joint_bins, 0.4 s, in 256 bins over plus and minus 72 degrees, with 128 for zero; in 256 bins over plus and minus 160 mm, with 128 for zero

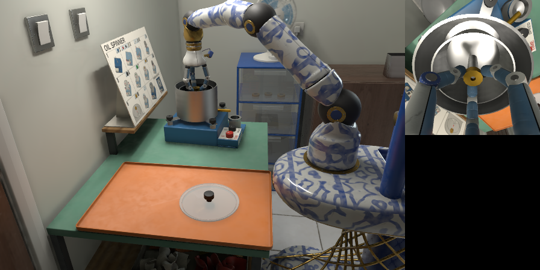R joints 18 42 -28 62 19 80 -159, 537 -309 206, 0 0 -100, -44 90 0, 28, tips 0 -21 148, 20 13 148, -19 11 148. Torso joints 451. Base. Camera 277 889 594, 18 -88 -44, -98 -18 -4

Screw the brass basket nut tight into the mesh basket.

120 131 111 128 140 131 204 19 128 133 124 118 122 122 139 122 122 127 128 128 128
